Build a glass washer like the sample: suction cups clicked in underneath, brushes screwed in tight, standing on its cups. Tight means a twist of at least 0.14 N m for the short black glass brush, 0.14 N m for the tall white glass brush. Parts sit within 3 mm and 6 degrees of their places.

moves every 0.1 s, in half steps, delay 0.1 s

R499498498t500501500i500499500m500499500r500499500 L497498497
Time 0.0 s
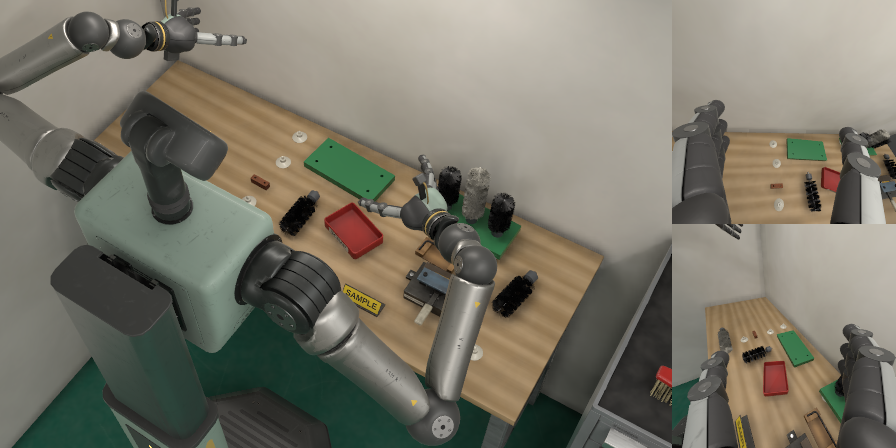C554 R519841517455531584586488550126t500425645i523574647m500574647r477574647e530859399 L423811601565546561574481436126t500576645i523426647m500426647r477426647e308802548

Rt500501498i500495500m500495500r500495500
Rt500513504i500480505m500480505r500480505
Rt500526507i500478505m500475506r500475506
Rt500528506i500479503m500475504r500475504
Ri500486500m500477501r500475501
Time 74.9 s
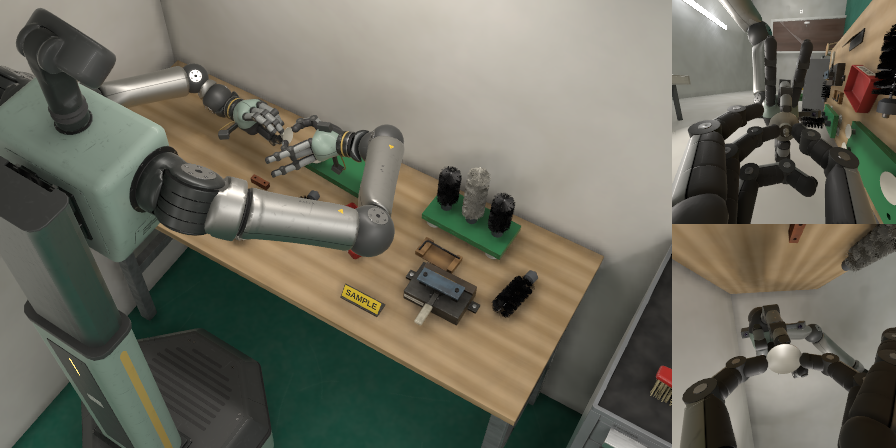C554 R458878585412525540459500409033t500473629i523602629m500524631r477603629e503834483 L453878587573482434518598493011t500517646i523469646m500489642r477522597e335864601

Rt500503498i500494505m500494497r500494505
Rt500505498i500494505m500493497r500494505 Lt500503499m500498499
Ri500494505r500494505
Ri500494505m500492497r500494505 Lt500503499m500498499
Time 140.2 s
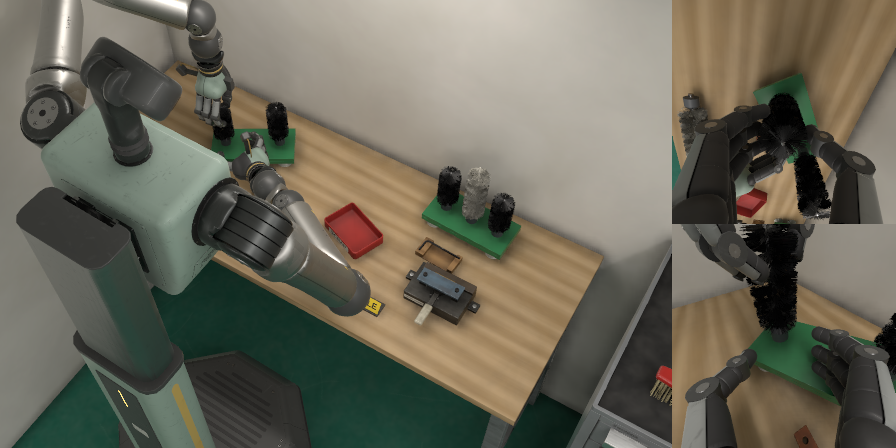C554 R423907600457538582589499546063t500459645i523540646m500540647r477541647e492876474 L414886611500600500552500585046t500531645i523476646m500468647r477475646e349778608

L503500495501602502500
Rr500500501 L503498495500604500500
L502498493500604500500e497510503
L501500494500602500500
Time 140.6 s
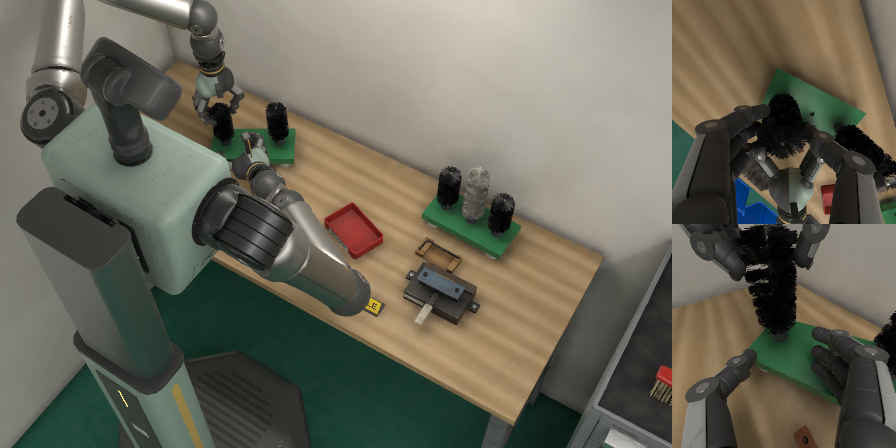C554 R423907600457538582589499546063t500459645i523540646m500540647r477540647e492876474 L415886610500600500597500525046t500531645i523476646m500467647r477474646e351776607

Rr500501500 L501500494500602500500i500501499m500512497
L501498494500604500500e503500500
Rr500501500 L499498493500604500500e498506501
L499498496500602500500
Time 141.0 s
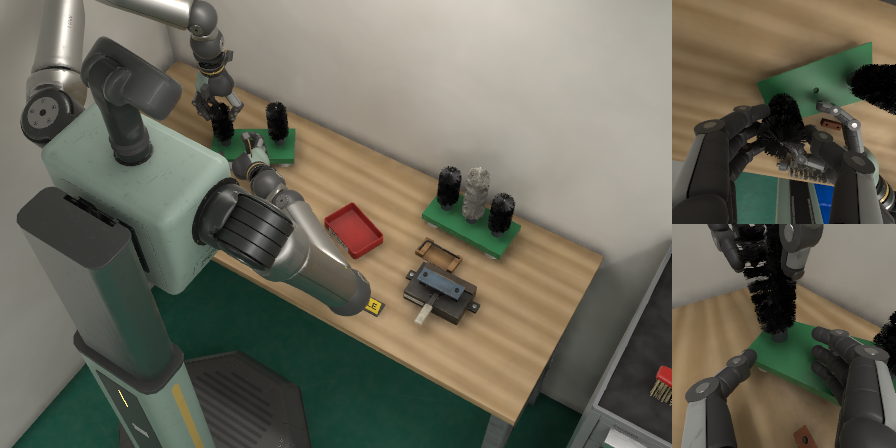C554 R423907600457538582589499546063t500459645i523540646m500540647r477540647e492876474 L415886610500600500587500451046t500530645i523475646m500467647r477474646e350777608

L499498496498596501500
Rr500500501 L499498496500558500500
Rr500500501 L499498496500522500500
Rr500500501
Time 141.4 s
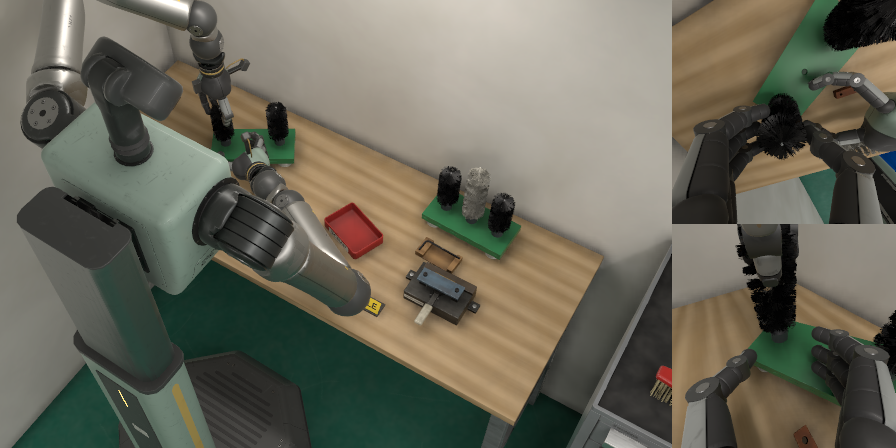C554 R423907600457538582589499546063t500459645i523540646m500540647r477540647e492876474 L415886610500600500549500413046t500530644i523475645m500467647r477474646e350776607

Rr500501500
Rr500500499 Lt500493498i500501500m500510498
L499498498500496500500t500498500m500503500r500501500
L499498498500492500500t500501500i500499500m500499500r500499500
R501510494r500500501 L500498497500492500500
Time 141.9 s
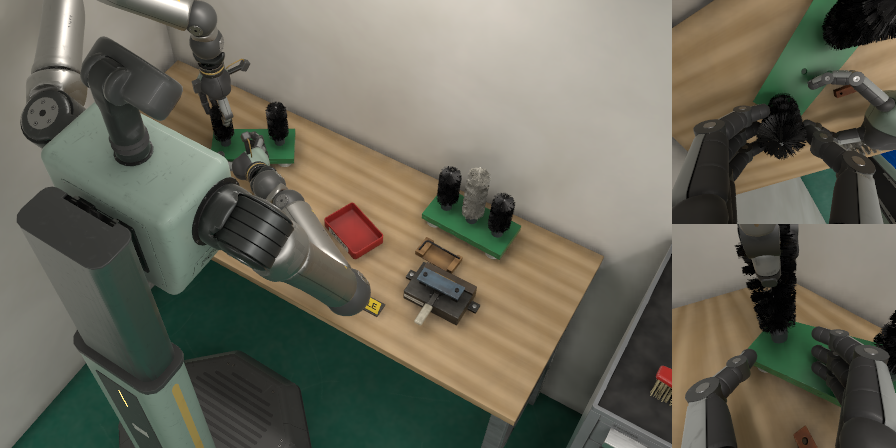C554 R423908600457538582589499547063t500459645i523540646m500540647r477540646e492876474 L415886610500600500549500413047t500531645i523475645m500466647r477474646e350776607

L500498497500490500500i500498500m500499500r500499500
L500498497500482500500t500501500i500498500m500499500r500499500
L499498498500468500500t500503500i500497500m500497500r500497500
L500498500500438500500t500508500i500491501m500494500r500491500
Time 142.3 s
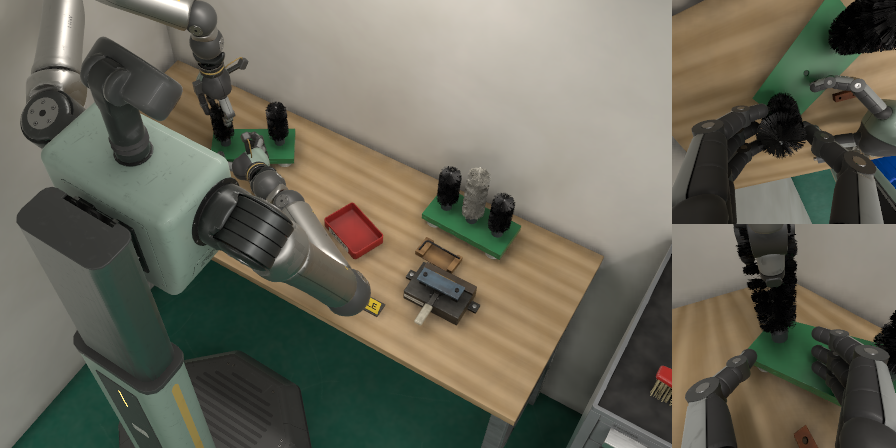C554 R423907600457538582588499547063t500459645i523540646m500540647r477540646e492876474 L415886610500600500559500419050t500532645i523473646m500464647r477472646e350777607

L502500499502412499500i500490501m500493500r500490500
L500500497502398499500i500491501m500496500
Rr500499501 L499500498500394500500m500500499e495514504
L500498500499394498500m500502500
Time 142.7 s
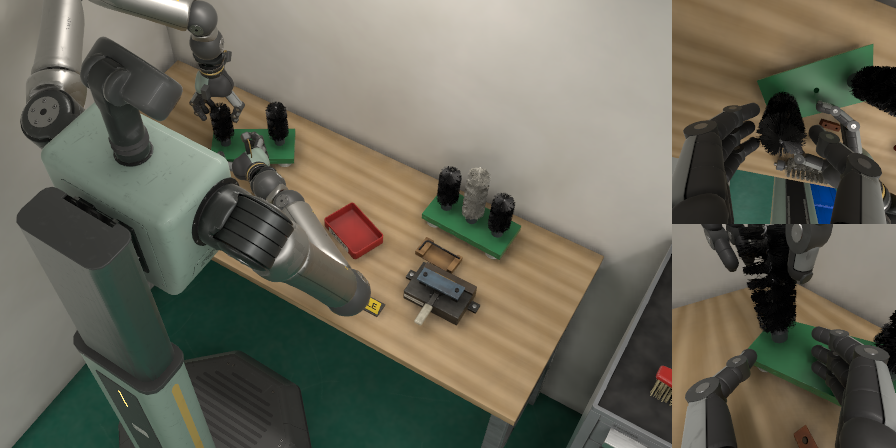C554 R423907600457538582588499547063t500459645i523540646m500540647r477540646e492876474 L415886610500600500596500473063t500539645i523463647m500458647r477463646e349780608

L500498500500396500500m500503500
L500498500502396499500e501512502
L500500500502396499500
L499500498500396500500
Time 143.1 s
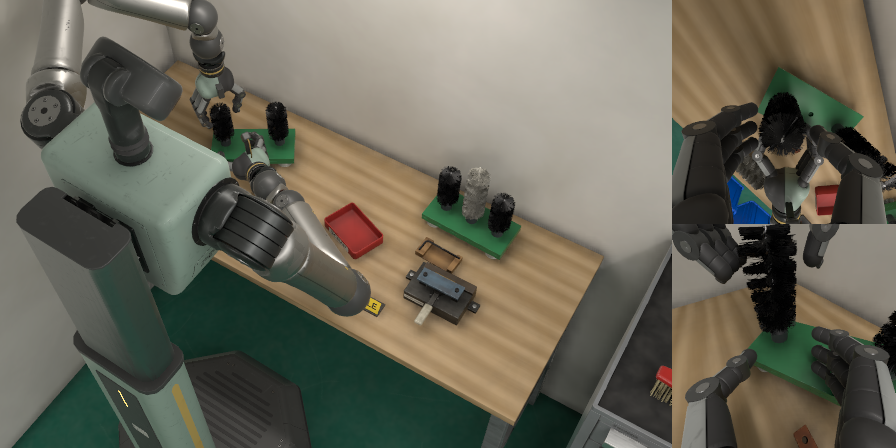C554 R423907600457538582589499546063t500459645i523540646m500540647r477540647e492876474 L415886610500600500587500549061t500540645i523462647m500461647r477462646e348783609

L499500498500396500500
Rr500499500 L499498498502394499500e494512502
L499498498500394497500e502496499
L499498498499396498500e502490499
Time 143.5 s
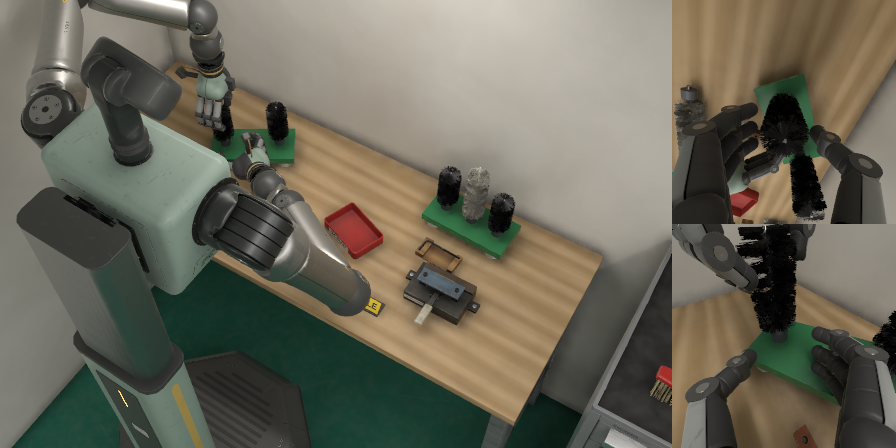C554 R423907600457538582589499546063t500459645i523540646m500540647r477540647e492875474 L414886610500600500527500596061t500540645i523462647m500461647r477462646e347786609

L500498497500396500500
L500500497500394500500
L500500497500394500500e506500501
L499498498500396500500e504488499
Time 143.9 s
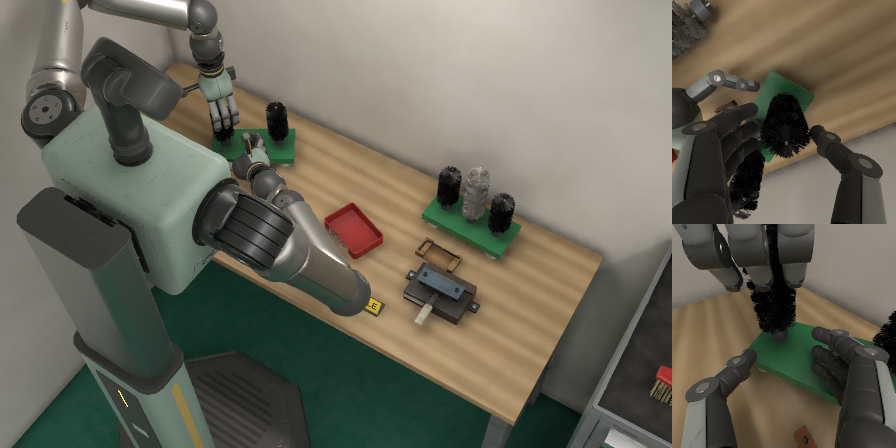C554 R423907600457538582589499547063t500459645i523540646m500540647r477540647e492876474 L414886610500600500450500587061t500540645i523462647m500461647r477462646e346787609

L499496498502396499500
L500498497502396499500e498508501
Rr500500499 L500500497499396498500e503498500
Rr500500499 L500500497499396498500e504492499
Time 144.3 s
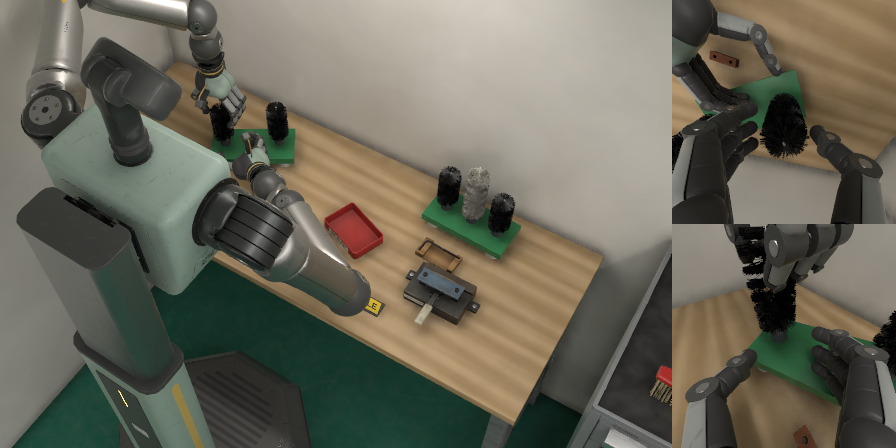C554 R423907600457538582589499547063t500459645i523540646m500540647r477540647e492876474 L414886610500600500404500527061t500540645i523462647m500461647r477462646e346786609

Rr500499500 L500498497502396499500
Rr500500501 L500498497502394499500
Rr500499501 L500498497500396500500e501502502
L500498497500396500500e510488500
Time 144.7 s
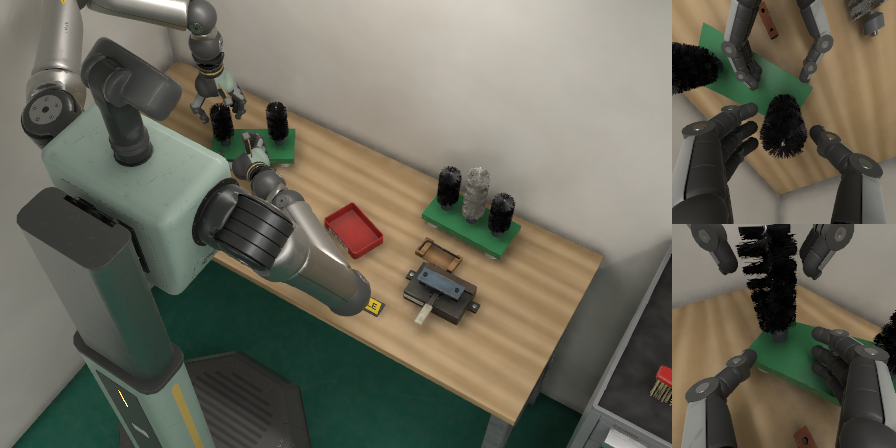C554 R423908600457538582588499547063t500459645i523540646m500540647r477540646e492876474 L414886610500600500413500451061t500540645i523462647m500461647r477462646e346787609

L500498497500402500500
L500500497500440500500
L500500500500478500500
hold
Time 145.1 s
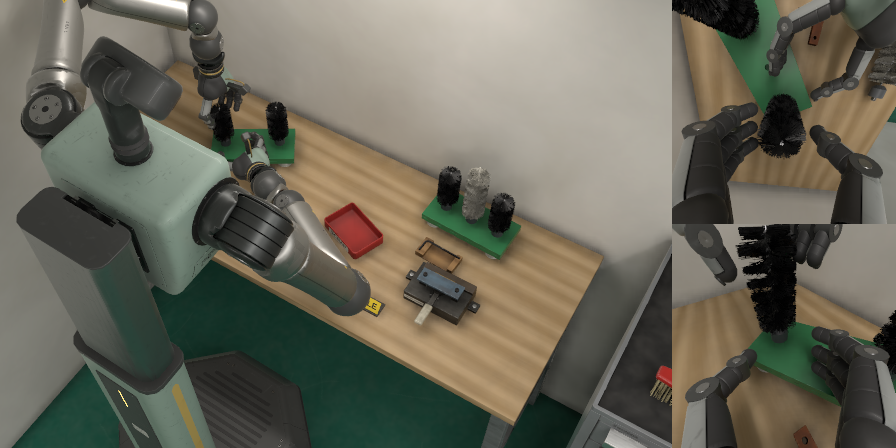C554 R423908600457538582588499547063t500459645i523540646m500540647r477540646e492875474 L414886610499600500453500412061t500540645i523462647m500461647r477462646e347787609

hold
L500498497500504500500t500498500i500502500m500502500r500502500
Rr500499501 L500498497500506500500t500495500i500505500m500505500r500505500
L500498497500508500500t500491500i500509500m500509500r500508500
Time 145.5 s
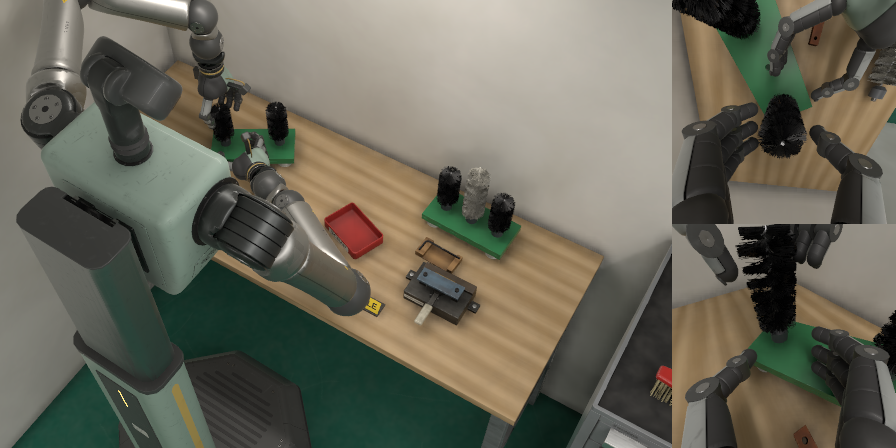C554 R423908600457538582588499547063t500459645i523540646m500540647r477540646e492875474 L414886610500600500452500412059t500539645i523463647m500462647r477463646e347787609

L499500498500510500500t500489500i500511500m500511500r500510500
L499500498500518500500t500499500i500501500m500501500r500501500e504492499
L499500498500530500500t500498499i500499499m500501499r500499500
L499498498500562500500t500494499i500500499m500504499r500500499
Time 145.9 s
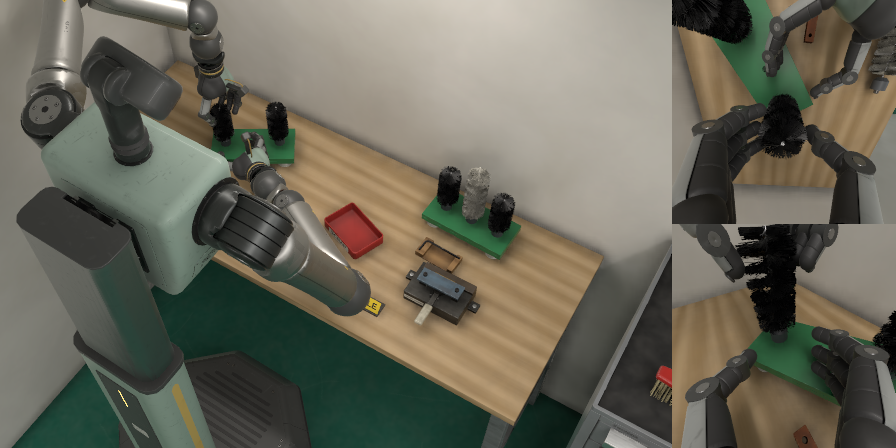C554 R423907600457538582589499546063t500459645i523540646m500540647r477540647e492875474 L414886610500600500442500418049t500533645i523470647m500466647r477470646e347786609

L500498500500592500500t500490498i500503499m500506499r500503499
L500498500500604500500e506484498
L502498499500606500500t500489498i500506500m500509499r500506500
L503498500500608500500m500510499
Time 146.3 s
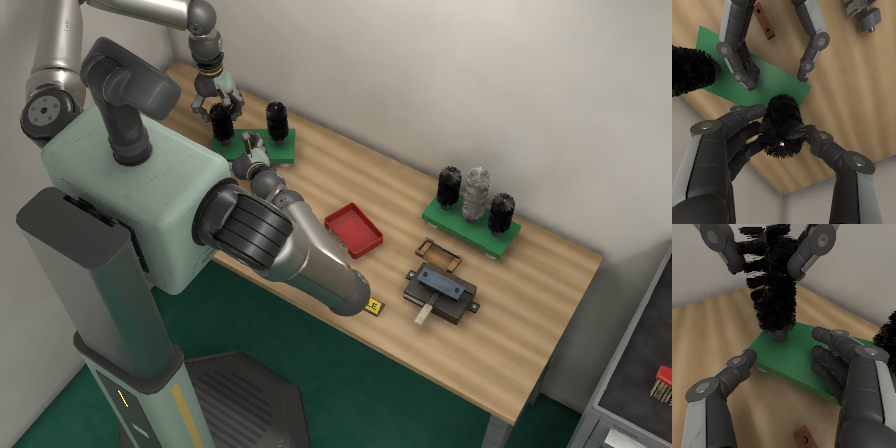C554 R423907600457538582589499546063t500459645i523540646m500540647r477540647e492875474 L414886610500600500404500472046t500531644i523472646m500467647r477472646e347784609

Rr500499500 L503498500500606500500e510482497
L503498500500606500500t500489497i500502499m500510498
L504498499501606502500t500488497
L504498499501608502500e513482497
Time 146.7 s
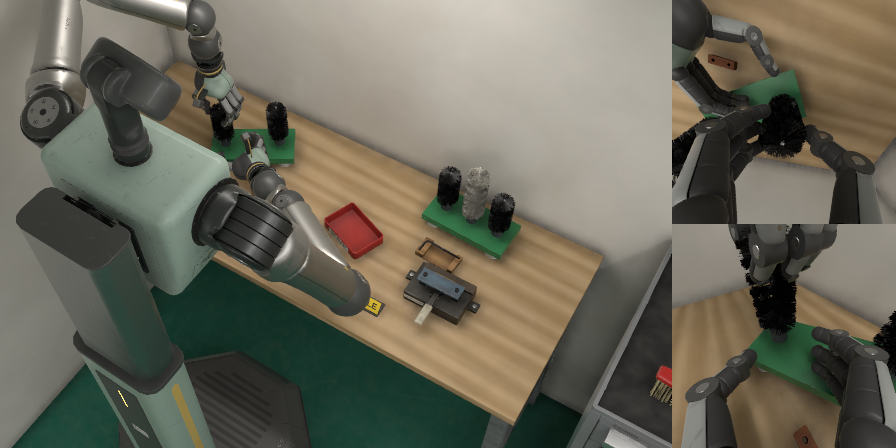C554 R423907600457538582589499546063t500459645i523540646m500540647r477540647e492876474 L414886610500600500413500549046t500531645i523476646m500467647r477474646e348780608

Rr500499500 L504498499500608500500
L506498498500608500500e501504502
L505498496500606500500
L505498496500606500500
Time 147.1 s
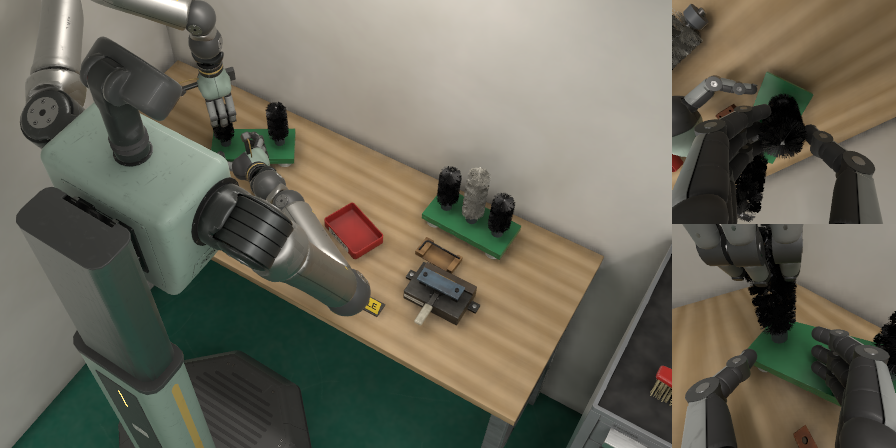C554 R423908600457538582589499546063t500459645i523540646m500540647r477540646e492875474 L414887610500600500475500597045t500531645i523476645m500468647r477474646e349778608

L505498496501608502500e506500501
L505498496501608502500
L505498496498608501500
L503498495498608501500e504506502
